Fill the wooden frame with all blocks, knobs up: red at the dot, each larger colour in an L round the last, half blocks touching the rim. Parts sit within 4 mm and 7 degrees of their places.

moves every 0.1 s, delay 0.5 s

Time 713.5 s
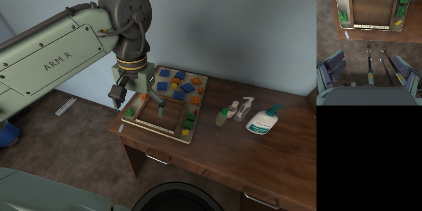C547 R486576317500600500594500466120e422544259

hold
B501502500
B504509500
B509518500
B513526500
B515531500
B517534500
B518536500
B517534501
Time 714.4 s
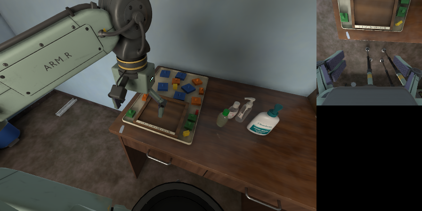C547 R486576317500600500594500466120e422544260

B515530501
B512525500
B509518500
B505509500
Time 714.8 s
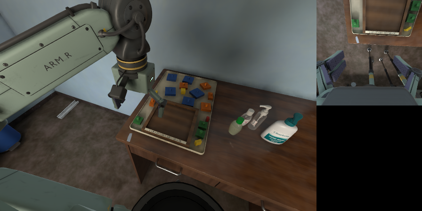C547 R486576317500600500594500466120e423544259

hold
hold
hold
hold
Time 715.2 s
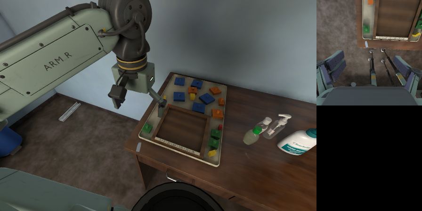C547 R486576317500600500594500466120e423544259

hold
R502501500500500500460
R505504501500500500460
R515509503500500500460
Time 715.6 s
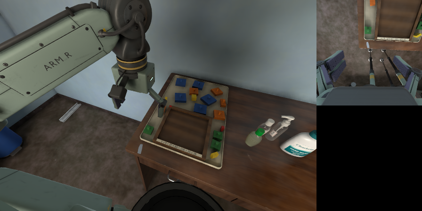C547 R486576317500600500594500466120e422544259

R527513505500499500460
R538517507500498500460
R545520508500499500460e513499543
R548521509500499500460e518500549
R549520510500498499460e522496546
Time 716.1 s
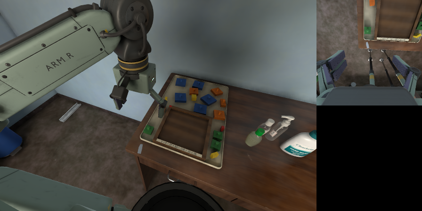C547 R488577317500600500594500466110e423543262

R548519509501498499460e525503549
R549520509501499499461e528508551
R548520509500499499500e531515551
R549520509500498499500e535512547
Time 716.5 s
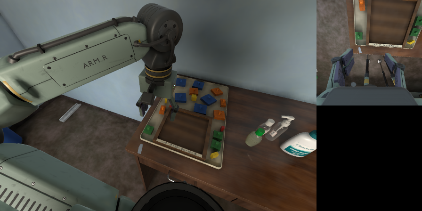C547 R505585320499600500594500467074e430541279

R549520509e539505540
R547520509501498499500e540514539
R549519509501498499500e543516537
R548518510
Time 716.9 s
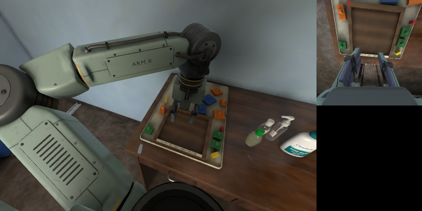C547 R526594324499600500595501469038e443544301

R544515509500499499500
R538512507
R527508506501499499500
R517505504
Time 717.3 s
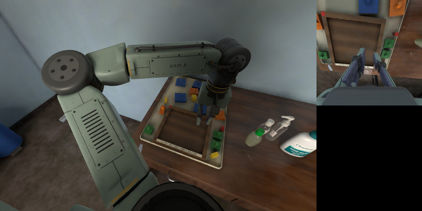C547 R548603328500600500596500472022e461548319

R508505502
R502506501
R500506501
R500504500
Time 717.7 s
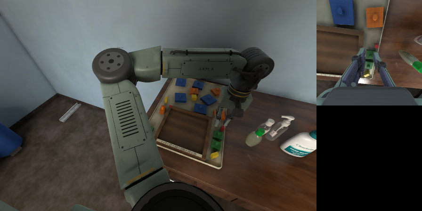C547 R566609331500600499596500473022e477550327

R500503500
hold
hold
hold
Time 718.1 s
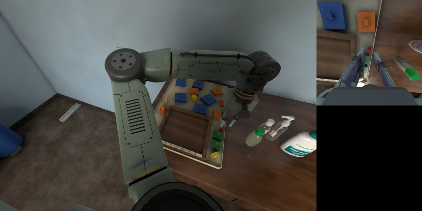C547 R569612332500600500597500474022e479552328

R500507501500499500500e501499500
R500514501
R500514501500499500500
R500512500
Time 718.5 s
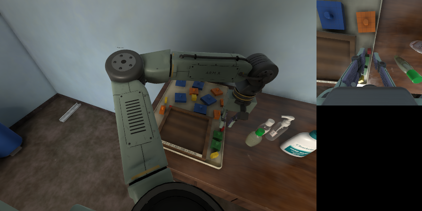C547 R569613332500600500597500474022e479552328

R500507500
hold
hold
R500500500500500500487
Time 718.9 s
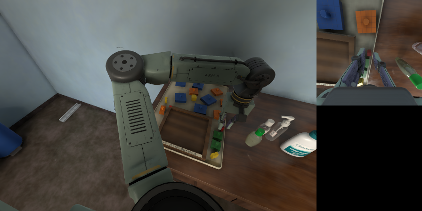C547 R569617332500600500597500475022e479553328

hold
hold
hold
hold
hold
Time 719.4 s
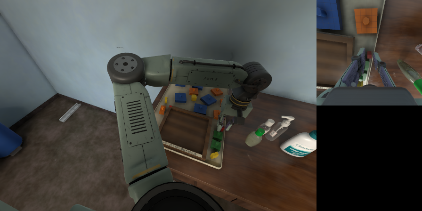C547 R569619332500600500597500475022e479554329

R500500500500500500497
R500500500500500500497
R500500500500500500497
R500500500500500500497
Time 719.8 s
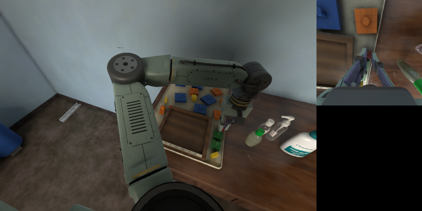C547 R569619332500600500597500475011e479554329

R500500500500500500497
R500500500500500500497
R500500500500500500497
R500500500500500500497
R500500500500500500497
R500500500500500500497
R500499501500500500497
R497492502500500501497
R491485504500501501497
R480479510500502500500
R468477516500503500500e471493486
R460483520500503500500e465496483
R456493522500503500500e464503483
R455498523499504500500e466507483
R454500524499504500500e469508483
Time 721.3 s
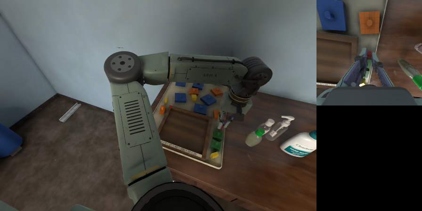C547 R565613334500600500597500474011e475552327

R453500524500504501500e470508482
R455500523501504501500e474507482
R457501521500503501500e477507483
R463502519500503500500e482506486
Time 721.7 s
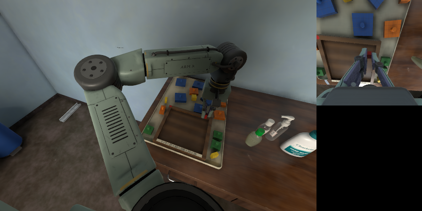C547 R546608344500600500595500469011e459553319

R472505515
R482507509500501501500
R491507504
R497505502
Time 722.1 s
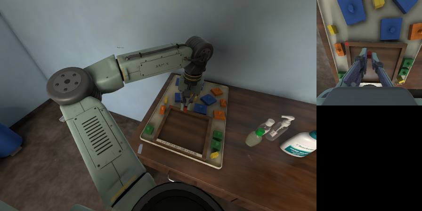C547 R526608354500600500593500463011e447556311

R500503500
hold
R500501500
hold
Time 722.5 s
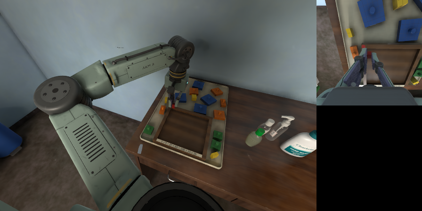C547 R517611359500600499592500461011e443559309

hold
hold
R500505500
R499509501
R499508501
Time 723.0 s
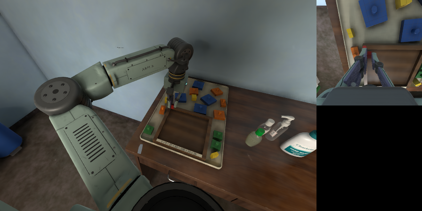C547 R517612359500600500592500461011e443559309

R499505501
R500504501
R500503502
R500502501
hold
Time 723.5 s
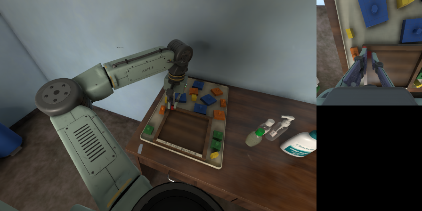C547 R517614359500600499592500461011e443561309

hold
R500500500500500500505
hold
hold
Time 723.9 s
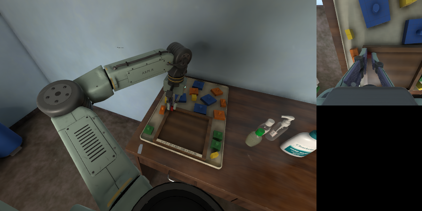C547 R517616360500600500592500461011e443562309

hold
R500499500
R499493500
R499487502
